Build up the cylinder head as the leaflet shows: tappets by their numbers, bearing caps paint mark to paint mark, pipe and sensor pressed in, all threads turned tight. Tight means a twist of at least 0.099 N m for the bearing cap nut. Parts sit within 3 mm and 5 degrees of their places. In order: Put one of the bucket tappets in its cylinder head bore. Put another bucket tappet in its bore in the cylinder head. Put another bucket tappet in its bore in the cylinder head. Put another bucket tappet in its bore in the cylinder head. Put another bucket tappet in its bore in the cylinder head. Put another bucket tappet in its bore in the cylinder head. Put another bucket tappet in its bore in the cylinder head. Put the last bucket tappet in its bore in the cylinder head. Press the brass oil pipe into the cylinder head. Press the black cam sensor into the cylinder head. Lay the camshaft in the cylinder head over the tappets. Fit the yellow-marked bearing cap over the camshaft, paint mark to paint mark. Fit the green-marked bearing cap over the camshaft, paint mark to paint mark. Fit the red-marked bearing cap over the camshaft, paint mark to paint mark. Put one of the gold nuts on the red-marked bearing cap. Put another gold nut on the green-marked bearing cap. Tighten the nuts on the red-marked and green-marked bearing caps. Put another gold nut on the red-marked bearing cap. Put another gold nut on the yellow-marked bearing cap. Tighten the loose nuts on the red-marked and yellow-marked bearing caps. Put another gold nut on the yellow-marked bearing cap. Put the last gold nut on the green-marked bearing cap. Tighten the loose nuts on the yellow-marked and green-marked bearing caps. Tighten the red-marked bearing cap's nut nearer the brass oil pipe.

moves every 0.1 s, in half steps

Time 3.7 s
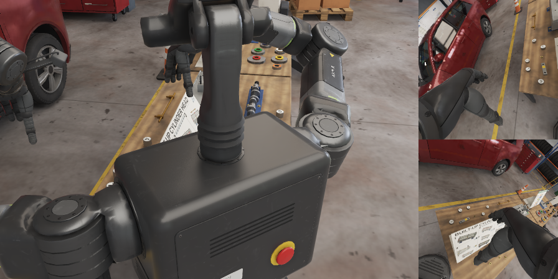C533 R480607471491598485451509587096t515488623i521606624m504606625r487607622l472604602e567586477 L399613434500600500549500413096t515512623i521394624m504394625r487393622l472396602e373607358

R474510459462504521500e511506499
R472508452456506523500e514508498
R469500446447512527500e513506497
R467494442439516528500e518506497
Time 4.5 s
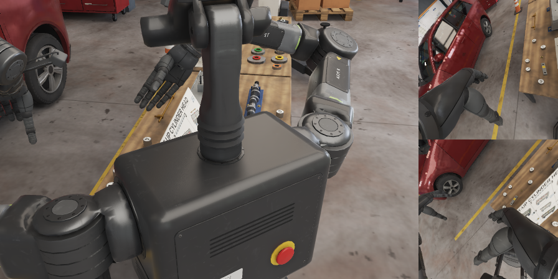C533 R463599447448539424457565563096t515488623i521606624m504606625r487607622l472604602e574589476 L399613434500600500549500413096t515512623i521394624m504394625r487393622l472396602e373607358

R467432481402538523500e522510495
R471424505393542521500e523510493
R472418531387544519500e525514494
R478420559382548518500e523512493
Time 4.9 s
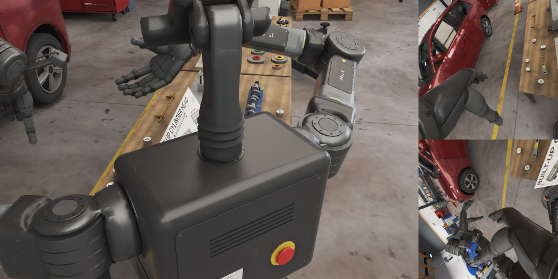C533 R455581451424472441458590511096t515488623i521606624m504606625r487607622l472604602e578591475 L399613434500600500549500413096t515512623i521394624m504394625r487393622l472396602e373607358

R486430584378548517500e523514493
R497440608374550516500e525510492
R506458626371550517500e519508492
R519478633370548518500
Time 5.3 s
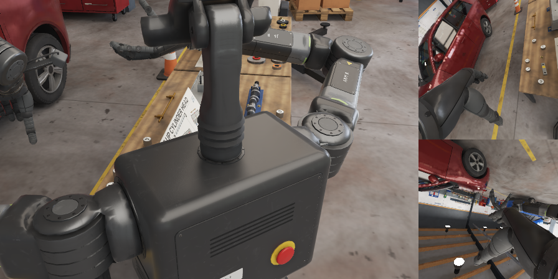C533 R454569478421441517441564452096t515488623i521606624m504606625r487607622l472604602e583593474 L399613434500600500549500413096t515512623i521394624m504394625r487393622l472396602e373607358

R529498633368546520500
R538516625370546521500
R543534609373544524500
R548550587377542525500 L501498498
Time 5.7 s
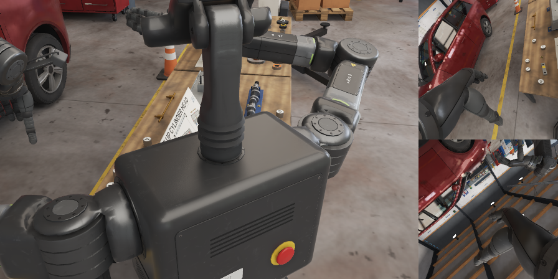C533 R463576507446482582417497445096t515488623i521606624m504606625r487607622l472604602e586594472 L399613434500600500549500413096t515512623i521394624m504394625r487393622l472396602e373607358

R548562565382542525500
R547570543387542525500e505494497
R546576522392542523500
R547574505400542519500
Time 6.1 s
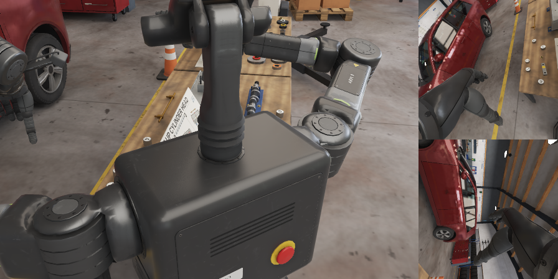C533 R474594516471547583411454495096t515488623i521606624m504606625r487607622l472604602e587594472 L399613434500600500549500413096t515512623i521394624m504394625r487393622l472396602e373607358

R547576489408544516500
R548572479416544512500
R547568474424542508500e503492497
R546560468432542504500
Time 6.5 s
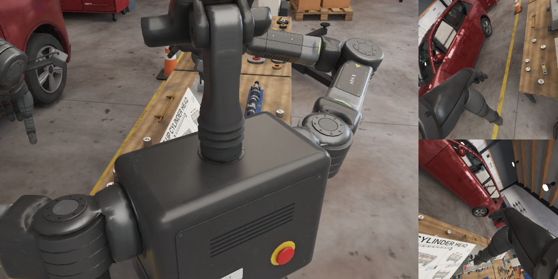C533 R485612510487587548423461550096t515488623i521606624m504606625r487607622l472604602e588594471 L399613434500600500549500413096t515512623i521394624m504394625r487393622l472396602e373607358

R547552464440540501500
R543544463450536498500
R540538463456532498500
R535530466463528495500
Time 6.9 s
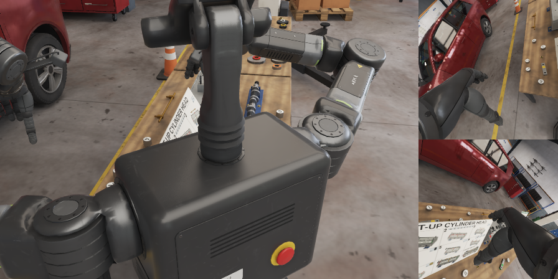C533 R494622502495599516440485578096t515488623i521606624m504606625r487607622l472604602e589594471 L399613434500600500549500413096t515512623i521394624m504394625r487393622l472396602e373607359

R531524471471524495500
R523516475478518495500
R518510481483512496500
R510504488490508497500
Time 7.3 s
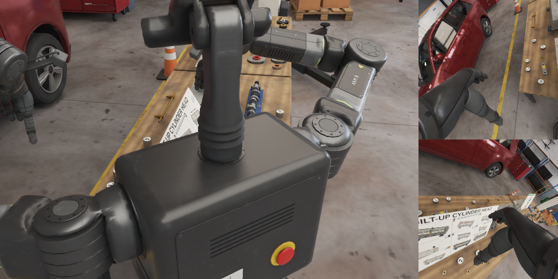C533 R499626497500600501450499586096t515488623i521606624m504606625r487607622l472604602e590594470 L399613434500600500549500413096t515512623i521394624m504394625r487393622l472396602e373607359

hold
hold
R501498498
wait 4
R501496496
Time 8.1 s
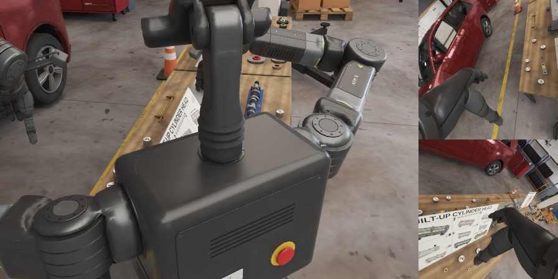C533 R499626496500600500450500587096t515488623i521606624m504606625r487607622l472604602e589594471 L400613434500600500549500413096t515512623i521394624m504394625r487393622l472396602e373607359

hold
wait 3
Li499500500m500510500r500504501
Li497500500m500534493r500524499l501512505
Li495500500m501554471r501557481l504543504
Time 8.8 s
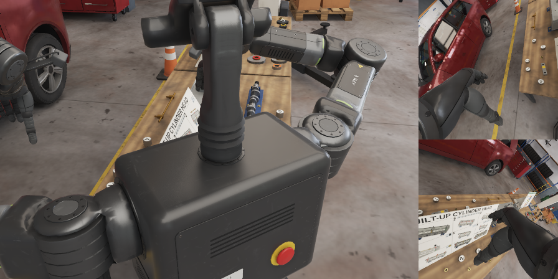C533 R499626496500600500450500587096t515488623i521606624m504606625r487607622l472604602e589593471 L399613434500600500549500413095t515512623i520394624m504409624r488402623l472399604e373607359

Li495500500m502548457r502559455l507562480
Lm502525462r503536450l505549456
Lm501507481r501510468l502520458
Lm500502493r501501489l500501477
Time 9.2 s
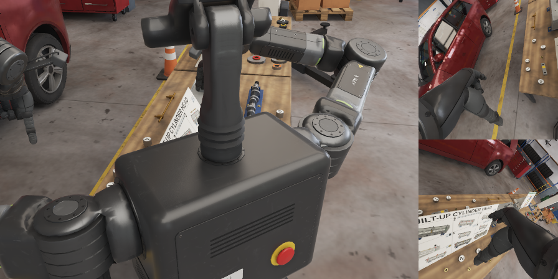C533 R499626496500600500450500587096t515488623i521606624m504606625r487607622l472604602e589593471 L399613434500600500549500413072t515512623i515395624m506456581r490460574l478462574e373607359

Lm500501495l501500495
Lr500499496l501500497
hold
L501498498t500498501i500506502l500499498
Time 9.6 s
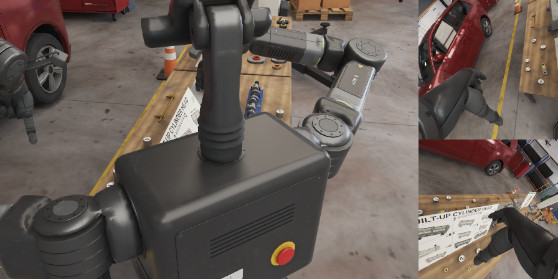C533 R499626496500600500450500587096t515488623i521606624m504606625r487607622l472604602e589593471 L399613434500600500549500413072t515512623i515395624m506457574r490460567l479462560e373607359

L509512508500504500500t500493502i500513502e500500500
L519530521500510500500t500488501i500516501e500498500
L531552535500516500500t500487501i500511500e504512514
L542568547500520500500i500503500e507528526
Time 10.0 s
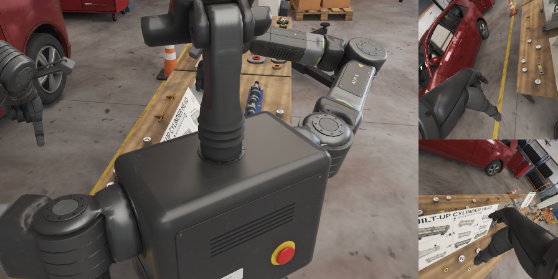C533 R499625496500600500450500587096t515488623i521606624m504606625r487607622l472604602e589593471 L403619439500600500543500410052t515501626i515411625m506457574r490459566l479461560e373608360

L547578553500522500500i500504500e511536534
L547580556501522498500t500496499
L547580553501522498500t500499500i500501500
L545580552500522500500t500485500i501516499m500500498r500500499l500500498e520554536
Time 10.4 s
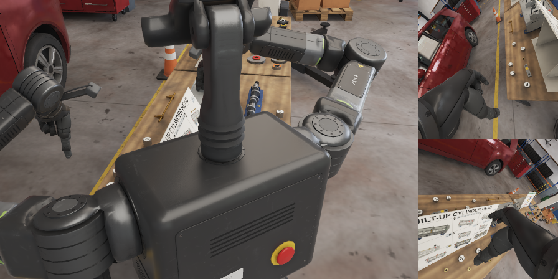C533 R499626496500600500450500587096t515488623i521606624m504606625r487607622l472604602e589593471 L413637451500600499528499404044t515495625i515414626m506457574r490459566l479461560e376616368

L544582551502522501500t500500499i500501500m500499500r500501500l501500500
L542584550503522500500t500500499
L540588545503522500500t500503499m500500501r500500501l500500501
L537590543501522498500
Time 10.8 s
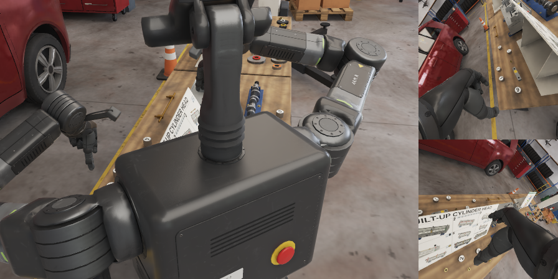C533 R499626496500600500450500587096t515488623i521606624m504606625r487607622l472604602e589593471 L421653461500600499514499401040t515492624i515417626m506456574r490460566l479461560e381627375

L535594539500522500500
L531596535502520501500
L526598531503520500500
L523600526501518498500
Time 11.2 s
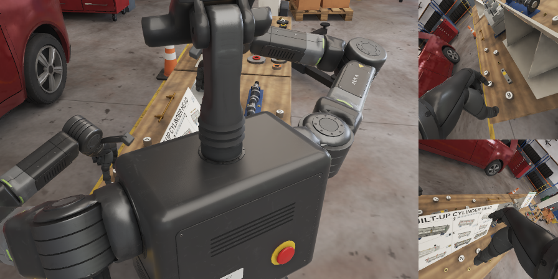C533 R500626496500600500450500587096t515488623i521606624m504606625r487607622l472604602e590593471 L429676470500600499496499400040t515491624i515416626m506456574r490460566l479461560e387637379

L515602520501516498500e523536506
L510598513503516500500e520532504
L505580507502512501500
L502558501502508501500
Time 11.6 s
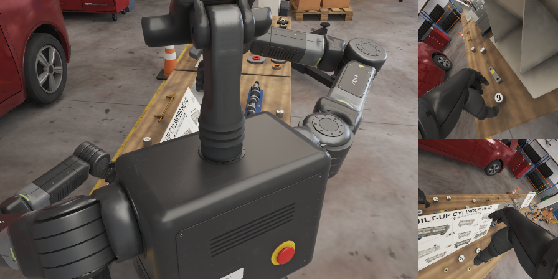C533 R500626496500600500450500587096t515488623i521606624m504606625r487607622l472604602e590593470 L432697474500600499484499401040t515491624i515416626m506456574r490460566l479461560e392644380

L498528499
L500510497
hold
hold
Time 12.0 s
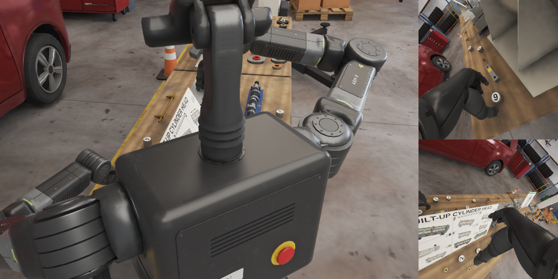C533 R500626496500600500450500587096t515488623i521606624m504606625r487607622l472604602e590593470 L432701474500600500483500401040t515491624i515416626m506456574r490460566l479461560e393646380

hold
R500498497
hold
L498496496
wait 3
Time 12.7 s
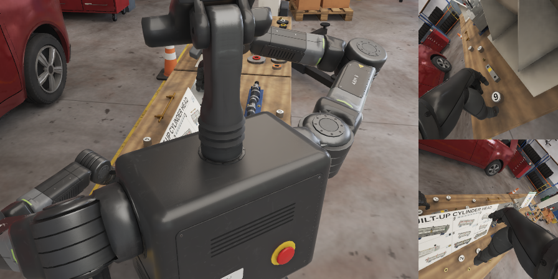C533 R500626496500600500450500587096t515488623i521606624m504606625r487607622l472604602e590593470 L432701474500600500483500401040t515491624i515416626m506456574r490460566l479461560e393646380

L497512500t500494500i500504500
L494526501t500493500
L496534499501500498500i500505500
L497530497t500496500i500505500
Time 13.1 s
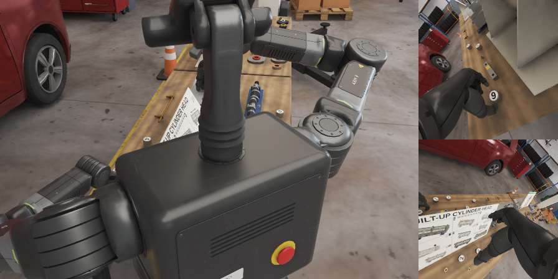C533 R500626496500600500450500587096t515488623i521606624m504606625r487607622l472604602e590593470 L431706474500600500483500401031t515484624i515420626m506456574r490460566l479461560e394648380

L498526499t500497500i500505500
L500522497t500497500i500505500
L500512497t500497500i500505500
Lt500497500i500506500
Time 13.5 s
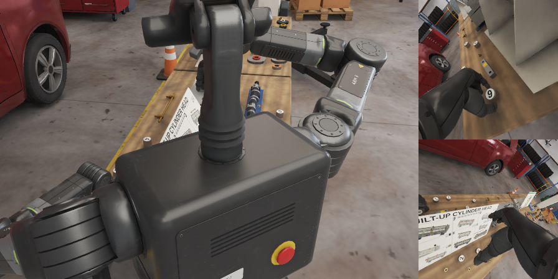C533 R500626496500600500450500587096t515488623i521606624m504606625r487607622l472604602e590593470 L431710474500600500483500401024t515481624i515427626m506457574r490460566l479461560e395650379

Lt500497500i500506500
Lt500496500i500506500
Li500506499
Lt500496500i500506499
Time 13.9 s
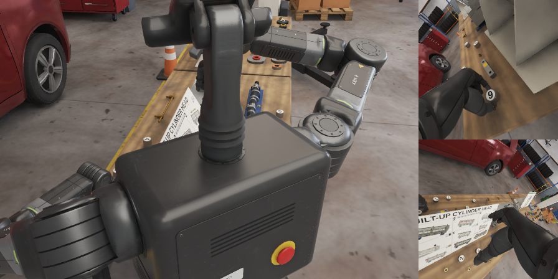C533 R500626496500600500450500587096t515488623i521606624m504606625r487607622l472604602e590593470 L431710474500600500483500401018t515478624i515432625m506457574r490460566l479461560e395650379

Lt500499500i500502500
Lt501493499i501507499m500500499r500500498l500500499
Lt501487497i502514496m500500497r500500497l501500497
Lt501483496i502518495r500500497
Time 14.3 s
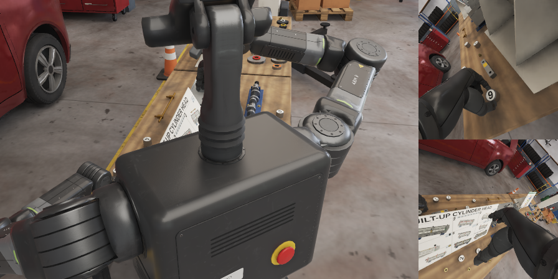C533 R500626496500600500450500587096t515488623i521606624m504606625r487607622l472604602e590593470 L431710474500600500483500401016t515476624i515434625m506457572r490460564l479461558e395650379

L501494498i502516495m500500497r500500497l501499497
L501488498t501483496i502517495m500500497r500500497
L498474499m500500497r500500497l501500498
L498458499m500500497r500500497l500500498
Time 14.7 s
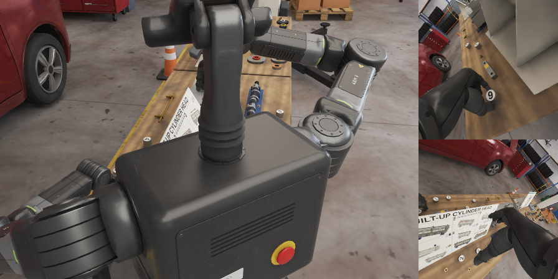C533 R500626496500600500450500587096t515488623i521606624m504606625r487607622l472604602e590593470 L431707474500600500483500401016t515476624i515435625m506456569r490460561l479460555e395649379

L500438497
L500424497m500500497r500499497l500500498
L498418499e480460509
L500420497m500500497l500499498
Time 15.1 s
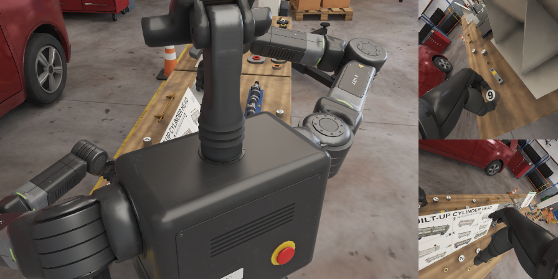C533 R500626496500600500450500587096t515488623i521606624m504606625r487607622l472604602e590593470 L431691474500600501483501401016t515476624i515435625m506456565r490459558l479460553e391643380

L500438497
L500460497m500499498r499499499
L500478497
Lm500499499r500499499l500499499
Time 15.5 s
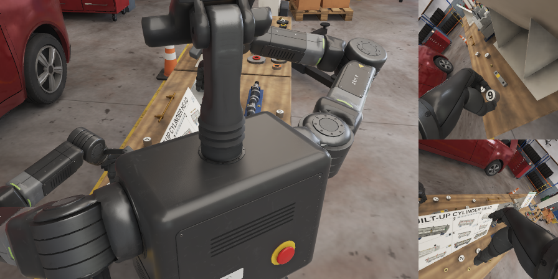C533 R500626496500600500450500587096t515488623i521606624m504606625r487607622l472604602e590593470 L431684474500600500483500401016t515476624i515435625m506455563r490458557l478459552e389639381

hold
hold
Lt501482495r500499499 B502502498
B506509492
L498498499 B513520484
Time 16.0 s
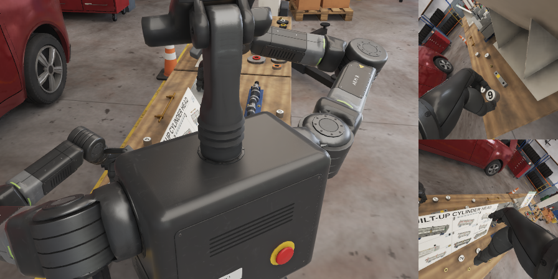C533 R500626496500600500451500587096t515488623i521606624m504606625r487607622l472604602e589593470 L431684475500600500482500402016t515476624i515434625m506455563r490458556l478458551e388639382

B520530476
B526538469
B530544464
B534549460
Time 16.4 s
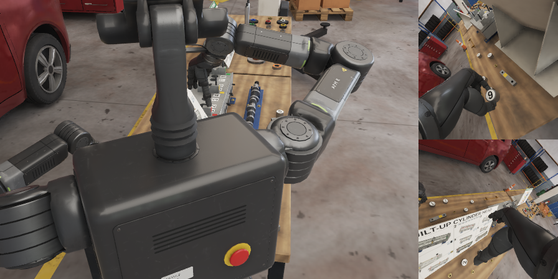C533 R491625497500600500459500591096t515488623i521606624m504606625r487607622l472604602e578593464 L421684483500600500473500404016t515476624i515434625m506455563r490457556l478458551e370639394

B537552457
B537552456
B536551457
B533547460
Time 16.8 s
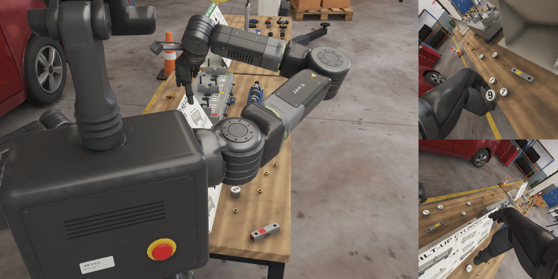C533 R481626502500600500471500596096t515488623i521606624m504606625r487607622l472604602e563593456 L410684496500600500461500408016t515476624i515434625m506455563r490457556l478458551e347639415

B529541465
B524535471
B518527478
B511517486
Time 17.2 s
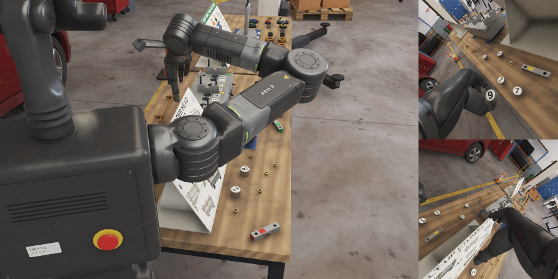C533 R473626506501600500480500598096t515488623i521606624m504606625r487607622l472604602e552593452 L402684506501600500453500412016t515476624i515434625m506455563r490457556l478458551e333639431

B504507495
hold
hold
hold
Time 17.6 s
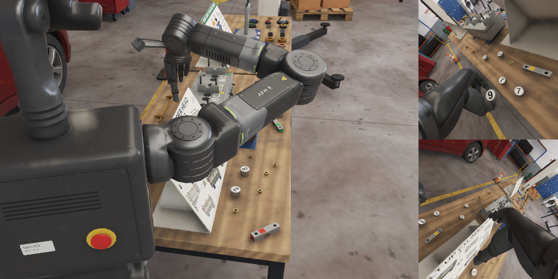C533 R474625505500600500481500598096t515488623i521606624m504606625r487607622l472604602e550593452 L402684507500600500452500412016t515476624i515434625m506455563r490457556l478458551e332639433

hold
hold
hold
hold
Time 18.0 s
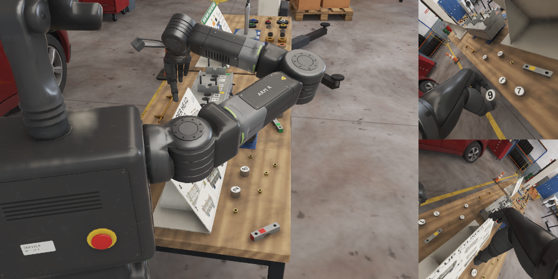C533 R473626506500600500481500598096t515488623i521606624m504606625r487607622l472604602e550593452 L402684507500600500452500412016t515476624i515434625m506455563r490457556l478458551e332639433

hold
hold
hold
Rm500499500
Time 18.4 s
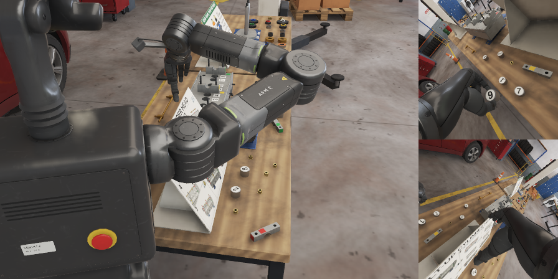C533 R474626506500600500481500598096t515488623i521606624m504606625r487607622l472604602e550593452 L402684507500600500452500412016t515476624i515434625m506455563r490457556l478458551e332639433

Ri498500500m500485500r500492501l500498501
Ri496500500m500453485r500462496l502480507
Ri495500500m501445465r502437471l505449498
Rm502460454r502448450l507439471
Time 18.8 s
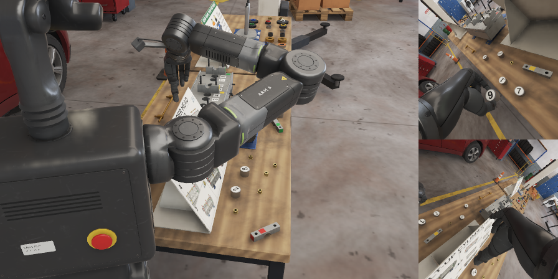C533 R473626506500600500481500598076t515488623i517605624m505552600r488552605l475564606e550593452 L402684507500600500452500412016t515476624i515434625m506455563r490457556l478458551e332639433

Ri498500500m502484465r502475452l505460452
Rr501496474l502487464
Rl500500483
hold
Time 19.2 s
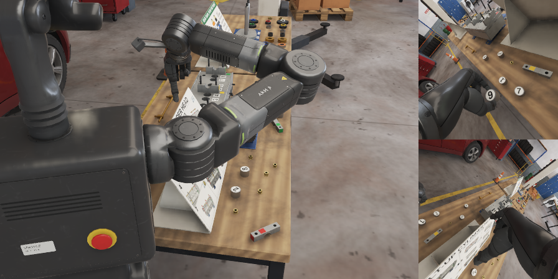C533 R473626506500600500481500598072t515488623i515606624m506544575r490540567l478538562e550593452 L402684507500600500452500412016t515476624i515434625m506455563r490457556l478458551e332639433

R490508497500504500500t500505501i500495501r500500499l500501497 L488498496
R474526494500512500500t500511502i500489502 L466498491
R452548492500520500500t500512501i500488501 L439498487
R435566491500528500500t500513500i500487500 L413498484
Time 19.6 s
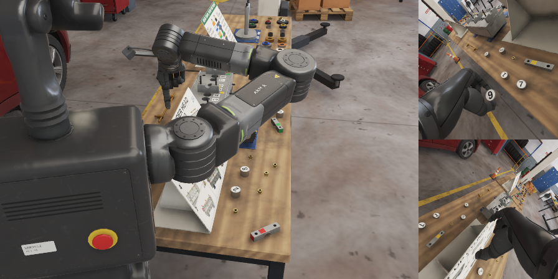C533 R469631505500600500489500599057t515498625i515595626m506544575r490540566l478539560e546594457 L396684506500600500452500412016t515476624i515434625m506455563r490457556l478458551e327638429

R425578491500532500500t500510500i500490500 L397498481
R422580491501534498500t500504500i500495500 L395498480
R422580491501536498500t500502500e403528563 L397496478
R425580491500536500500t500509500i500491500m500499498r500501498l501500499e398532554 L402496478
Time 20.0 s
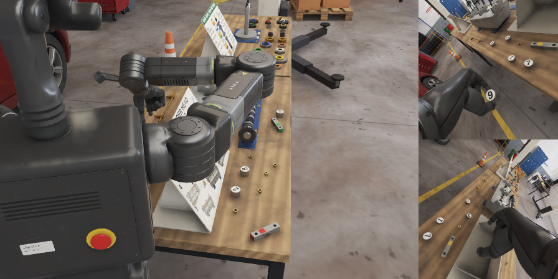C533 R450651504501600500518500598043t515507625i515586625m506544574r490540566l478539560e528600470 L371684501500600500452500412016t515476624i515434625m506455563r490457556l478458551e316634417

R427582492500534500500t500501500i500499500m500499500r500501500l501500500e395538544 L417496482e465476457
R427582492500534500500t500506500i500494500m500500499r500500499e393548534 L439498487
R428580491502534501500t500498500i500504500m500500501r500500501e393552524 L464496494
R431584490502534501500e396558514
